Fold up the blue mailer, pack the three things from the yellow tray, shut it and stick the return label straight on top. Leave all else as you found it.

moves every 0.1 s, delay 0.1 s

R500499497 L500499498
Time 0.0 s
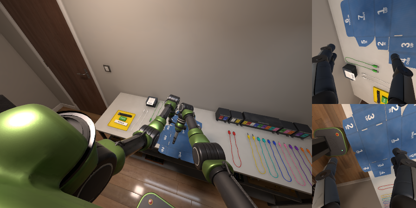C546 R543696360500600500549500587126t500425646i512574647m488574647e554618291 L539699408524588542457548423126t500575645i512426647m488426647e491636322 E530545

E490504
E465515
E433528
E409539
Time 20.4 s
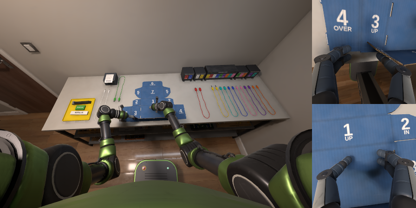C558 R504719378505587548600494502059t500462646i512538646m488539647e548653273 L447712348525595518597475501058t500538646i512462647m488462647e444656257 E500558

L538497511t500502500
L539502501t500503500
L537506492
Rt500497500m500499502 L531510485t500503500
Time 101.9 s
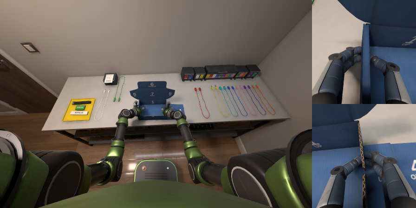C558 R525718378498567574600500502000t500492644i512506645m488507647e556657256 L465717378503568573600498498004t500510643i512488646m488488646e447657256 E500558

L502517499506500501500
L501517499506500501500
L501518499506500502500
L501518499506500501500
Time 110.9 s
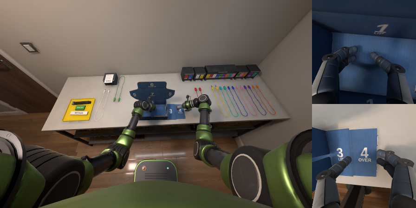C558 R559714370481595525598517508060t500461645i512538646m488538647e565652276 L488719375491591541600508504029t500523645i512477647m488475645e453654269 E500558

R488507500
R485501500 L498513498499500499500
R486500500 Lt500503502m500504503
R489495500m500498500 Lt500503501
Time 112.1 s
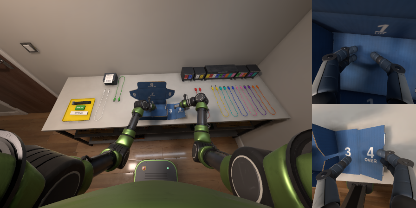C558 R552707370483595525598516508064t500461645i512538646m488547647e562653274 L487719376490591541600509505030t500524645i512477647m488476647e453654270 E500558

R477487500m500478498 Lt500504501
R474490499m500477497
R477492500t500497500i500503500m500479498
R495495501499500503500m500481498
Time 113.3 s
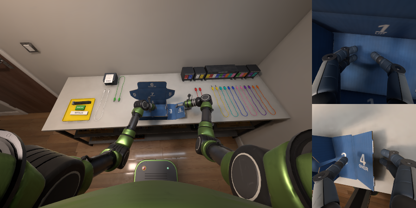C558 R558715375469592525595531504079t500451645i512548646m488547647e568649282 L487719375490591541600508505030t500524646i512477647m488477647e453654270 E500558

hold
Lm500502502
hold
hold
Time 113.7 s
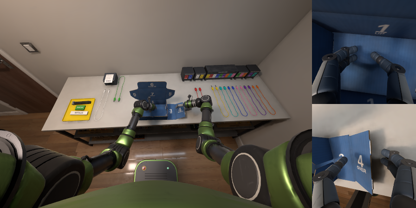C558 R559715375469592525595531504080t500451645i512548647m488548647e568650282 L487719375490591541600508505030t500524646i512477647m488477647e453654270 E500558

R499501502
R499502503
hold
Lm500501501
R500501501 Lt500503500
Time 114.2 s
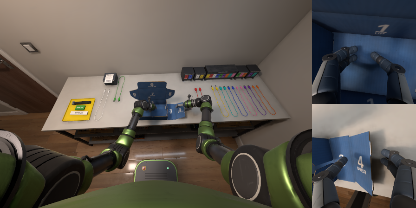C558 R559716375469592525595531504080t500451645i512548647m488548647e568649282 L487719375491591541600508505030t500524646i512477647m488476646e453654270 E500558

hold
Lm500502502
R495500501500500502500 Lt500503501
R482498502499500508500
R472496503499500514500t500498500i500502500m500502500
R470494503499500519500
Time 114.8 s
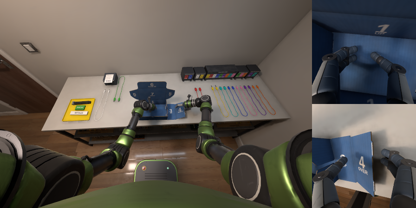C558 R557715375466591525594534503080t500451645i512548647m488548647e568649283 L487719375491591541600508505030t500524645i512477647m488476646e453654270 E500558

R474493502500500521500t500497500i500503500m500503500 Lt500503502m500502503
R479491502500500522500
R482488501500501522500t500496500i500504500m500504500
R485483501500501522500i500503500
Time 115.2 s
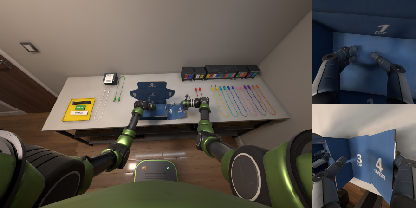C558 R546712376443578524581559503086t500448646i512551647m488551647e569647287 L487719375491591541600508505030t500524646i512477647m488476646e453654270 E500558

R488478501501502522500t500495500i500504500m500505500
R492474501503504522500i500503500m500504500
R493471500504506521500t500496500i500504500m500504500 Lt500504501
R493471499506509520500i500503500
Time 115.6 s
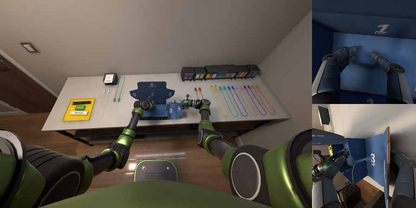C558 R542705376426562527565576502097t500444646i512557646m488559646e570646288 L487719375491591541600508505030t500524646i512477647m488476647e453654270 E500558

R491473499507511519500t500497500i500502501m500500501 Lm500503502
R488478499507513517500i500501500m500497501
R485484500507515515500t500499500i500499500m500495502
R481492500507517513500m500493502
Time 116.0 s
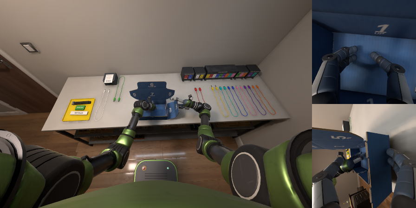C558 R539694376419542540546589501105t500440646i512560647m488564645e568650280 L487719376490591541600508505030t500524646i512477647m488476647e453654270 E500558

R479500500507518512500m500496501
R477507501507518512500t500507501i500495501m500496501 Lt500505501
R478511503506517511500t500513501i500491501m500497501
R481512504505516510500t500520500i500485501m500497501
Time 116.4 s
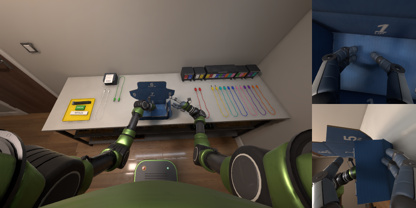C558 R534691377424526560533594501094t500442646i512558647m488548647e563654269 L487719376490590541600508505030t500524646i512477647m488476647e453654271 E500558

R486511504504513508500i500487500m500497500
R491509503503510505500t500495499i500501499m500508499 Lt500504500
R495507502502507503500t500492499i500503499m500506498
R497507502501505502500m500506498
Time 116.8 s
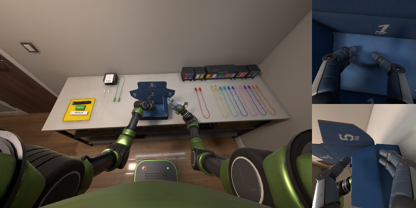C558 R529694377434515574524597501075t500455646i512547647m488547647e560655265 L487719376490591541600508505030t500525645i512477647m488477646e453654270 E500558

R499508502500503500500t500500499i500499500m500501499 Lt500503501
R499508503500501498500t500502500i500498500m500499500 Lm500501502
R499508503500500496500t500501500i500499500 Lt500502501
R498508503500500494500t500506500i500496500m500494501
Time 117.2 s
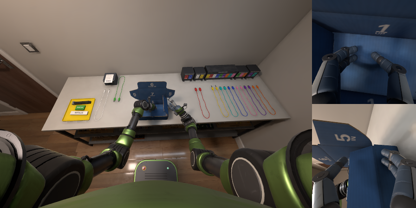C558 R529697378437515576524597501079t500452645i512547647m488549646e560655267 L487719376490591541600509505031t500525645i512477647m488477646e453654270 E500558

R497509502500499492500t500512500i500491500m500489501
R497509502500499491500t500521498i500484499m500483500
R496509502500498489500t500519497i500484498m500483498 Lt500502501
R495508502500499487500t500495501i500501500m500499500
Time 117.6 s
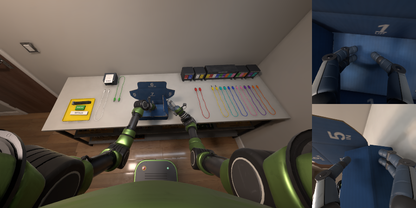C558 R528699378438520576532595501060t500463645i512539647m488541647e560655267 L487719376490591541600509505031t500525645i512477647m488477646e453654270 E500558

R494508502500499485500t500488502
R492508501500499483500m500507501 Lm500501503
R492507501500499483500
R495505501500500488500t500497500m500501500
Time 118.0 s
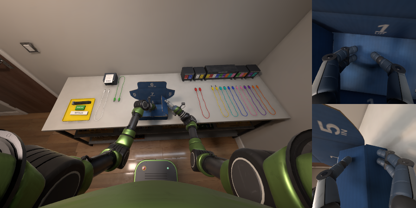C558 R526702378442531575549587502062t500460646i512539647m488539647e559655264 L487719376490591541600508505030t500525645i512477647m488477646e453654270 E500558

R498502501 Lt500502501
hold
hold
R496503501499500492500t500501500i500499500m500499500 Lm500501502
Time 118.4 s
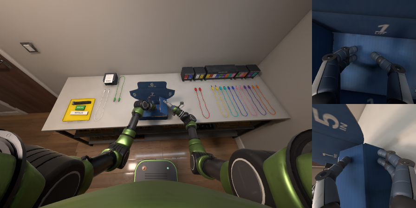C558 R525703378445537575558582502065t500458646i512540647m488540647e559656262 L487719376490591541600508505030t500525646i512477647m488477647e453654270 E500558

R493505502500500485500t500503500i500497500m500497500
R492505502500500479500t500509499i500494499m500494499
R492505503500500478500t500513498i500490499m500490499
R493505503500500477500t500515497i500488498m500488498
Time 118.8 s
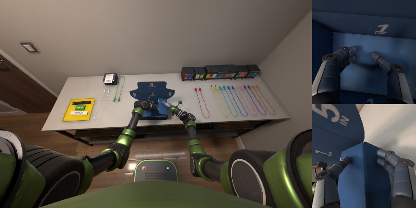C558 R523704379453546575571570502057t500462645i512536646m488537646e558656259 L487719376490591541600508505030t500524646i512477647m488477647e453654270 E500558

R494506504500500478500t500500501i500501501m500500501
R494506504501500478500t500500501i500502501m500499501
R494506503501500478500t500499501i500502501m500499501
R494507502500500478500t500501499i500498499m500499499
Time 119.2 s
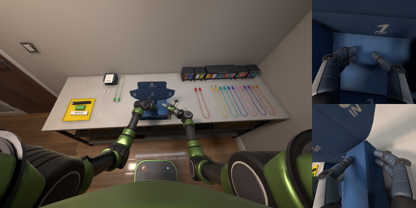C558 R522706379465555576586551503050t500466645i512532646m488534647e557657257 L487719376490591541600508505030t500524646i512477647m488477647e453654270 E500558

R496508502500500479500t500500501i500500501m500499500
R497508502500500481500t500505500i500496500m500496500
R499508501500500483500i500497500m500496500
R500508501500500485500t500506499i500496499m500495499
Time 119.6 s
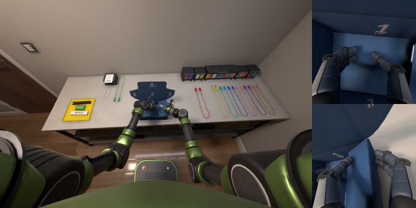C558 R521708380480562576596527503048t500468645i512531647m488533646e557657255 L488719376491591541600508505030t500525646i512477647m488477647e454654270 E500558

R501508501499500487500t500505499i500496499m500495499
R501508502498500490500i500496500m500496500
R502508502498500492500t500504500i500496500m500496500 Lt500502500
R503508502497500494500t500504500i500496500m500496500
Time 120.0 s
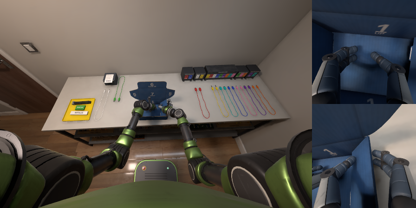C558 R521711380491565576599510503037t500473644i512526646m488528646e556657255 L488719376491591541600508505030t500525646i512477647m488477647e454654270 E500558

R503509501495499495500t500505499i500496499m500495499
R503509501493499497500t500506499i500495499m500495499
R503509501492500497500t500507498i500494499m500494499
R503508501493500497500t500507498i500495499m500495499 Lt500501501
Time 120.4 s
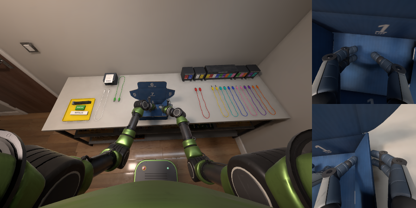C558 R522713379495569572600504503028t500478644i512522645m488523645e556656257 L488719376490591541600508505031t500525645i512477647m488477646e454654270 E500558

R504507501494500497500t500507498i500494499m500495499 Lm500500502
R504507500495500498500t500508498m500495499
R503507500496500499500t500508498i500495499m500495499
R503507500t500509498i500495499
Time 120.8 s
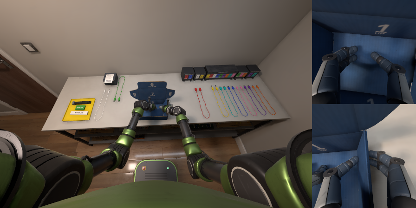C558 R523715380497574567600501503020t500481643i512517645m488518645e556656260 L488719376491591541600508505030t500525646i512477647m488477646e454654270 E500558

R503506500498500499500t500510497i500494499m500495499 Lt500501500
Rt500510497i500494499m500494499
R503505500t500511497i500494499m500494499
Rt500512496i500493498m500494498 Lm500500503
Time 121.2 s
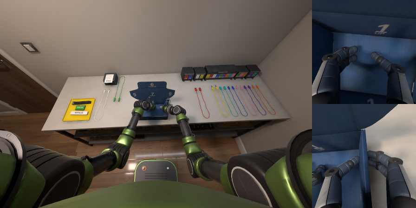C558 R524716380498575566600500503014t500484643i512515644m488515644e556656261 L488719376491591541600508505030t500525645i512477647m488477646e454654270 E500558

Rt500513496i500492498m500493498 Lt500500501
R502505500t500513495i500492498m500493498
Rt500514495i500491498m500492498
Rt500515494i500491497m500492498
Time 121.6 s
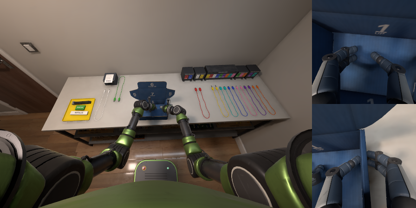C558 R524716380498575566600500503010t500486643i512513644m488513644e556656261 L488719376491591541600508505030t500525646i512477647m488477646e454654270 E500558

Rt500516493i500490496m500491497
Rt500517493i500489496m500490497
Rt500517492
Rt500518492i500488496m500489496
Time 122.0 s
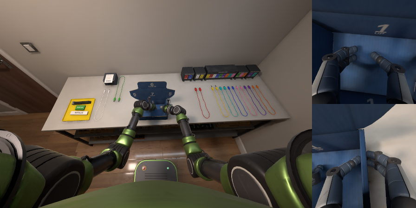C558 R524716380498575566600500503008t500487643i512512644m488512644e556656261 L488719376491591541600508505030t500524646i512477647m488476646e454654270 E500558

hold
R501504500501499500500
R502505499503499499500
R502506499505498499500t500518491i500487495m500489496
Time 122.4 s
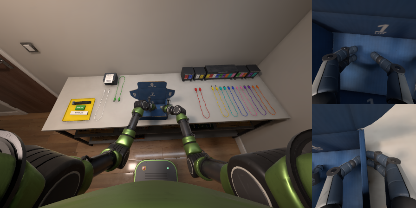C558 R524716380498575567600499504007t500487643i512511644m488511644e556656260 L488719376491591541600508505030t500524646i512477647m488476646e454654270 E500558

R502506499507498499500 Lt500501500
R502507499507498499500
R502507499507498498500
R502508499506498498500
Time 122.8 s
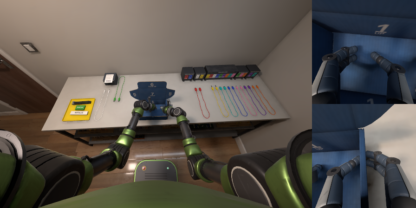C558 R525716380498569572600498505005t500488643i512510644m488510643e556656259 L488719376491591541600508505030t500525646i512477647m488477646e454654270 E500558

hold
Rt500518491i500487495m500489496
hold
hold
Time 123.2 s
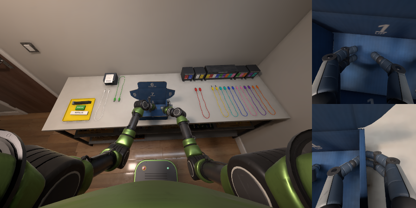C558 R525716380499569573600496506004t500489643i512510644m488509643e556656259 L488719376491591541600508505031t500525646i512477647m488477646e454654270 E500558

R501511499506499501500t500515493i500490496m500492497
R501514499507499501500t500513494i500491496m500494498
R501518500507499501500t500512495i500492497m500495499 Lt500499500
R501521500508499501500t500511496i500493498
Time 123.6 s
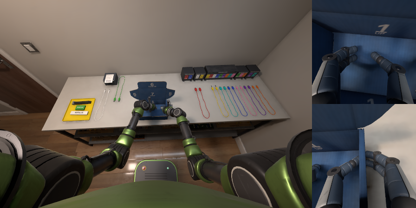C558 R525716381498568573600496506004t500488643i512510644m488509643e556656259 L488719376491590542600508505030t500525646i512477647m488477646e454654271 E500558

Ri500494498m500496499
R501520499507499501500t500510496
Ri500494498m500497499
Lm500498503
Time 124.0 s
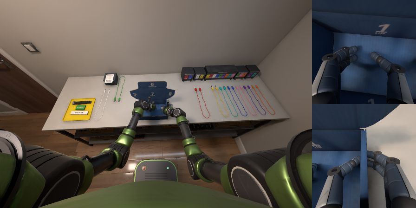C558 R525716381499566575599492509005t500488643i512511645m488509644e556656260 L488719377491590542600508504029t500524645i512477647m488478646e454654272 E500558

hold
Rt500509496i500494498 Lm500498503
hold
R502520498504502506500t500507497i500495498m500498499 Lm500497503
R501514499500504507500t500502500i500498500m500499500
R500507500497505508500t500499500i500501500m500501500
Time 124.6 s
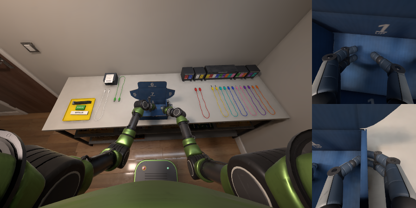C558 R525716381499567574599492509005t500488643i512511645m488509644e556656260 L488719377490590542600509504029t500524645i512477647m488478646e454654272 E500558

R499497501495505508500t500498500i500503500m500502500
R499484504496501504500t500501499i500501500m500501500 L500510498t500501500
R499470503495501502500t500500499i500502500m500501500 L500492498m500497503
R499460499493500501500t500497500i500504500m500504500 L499471498
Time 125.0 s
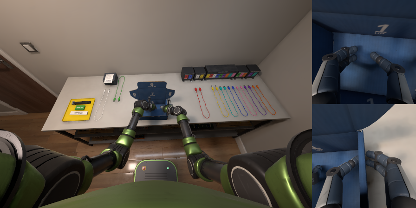C558 R525714380498574567600500504009t500485644i512513645m488511644e555656259 L487719375490591541600509505030t500524645i512477647m488476647e453654269 E500558

R500450494490500500500t500490501i500509501m500510501 L499450499
R504443489488500500500t500493502i500507502m500508502 L498439497i500499500m500501498
R517445484491500500500t500491501i500510501m500511502 L493442493501501499500m500502498
R530452481497500501500t500495501i500506501 L485448490503502499500t500502500i500498500m500500498
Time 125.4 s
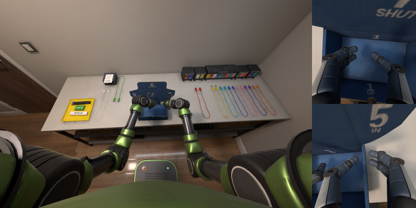C558 R526696377497582557600501504024t500478645i512520646m488519645e556656259 L487702373492591541600507504031t500525645i512477647m488475648e453654266 E500558

R541459479502500501500t500493501i500508501m500508501 L472459484505503497500i500498500
R546461479505500501500i500504500 L461467478507504496500t500503500i500497500m500497499
R548463479506500500500t500494500i500507500m500507500 L453473474508505496500
R548464478506500499500t500497500i500504500m500504500 L451475472509505497500t500503500i500496500m500497500
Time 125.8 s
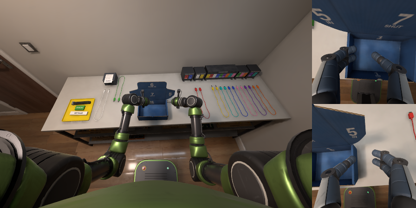C558 R540681370496581559600502504039t500471646i512527647m488528647e557656254 L477687368497588547600503500036t500527645i512474647m488474647e449656260 E500558

R549465478506500499500t500496500i500505500m500505500 L451476471509505498500
R551467478505500498500t500497500 L451476472509504498500t500504500i500496500m500496500
R552468478505501497500m500502500 L451477472509503498500m500497500
R549471479504501497500 L450478472509502499500t500504500i500497500m500496500
